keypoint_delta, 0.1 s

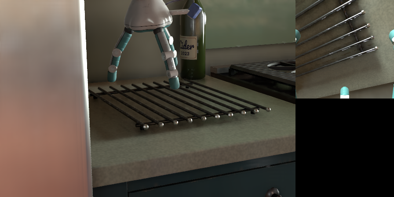R 7 175 962, 8 99 12, -53 14 -84, 142, tips 0 -82 147, 71 41 147, -71 41 147. Camera 283, 0 23 97, 100 2 0

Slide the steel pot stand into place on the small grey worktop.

done
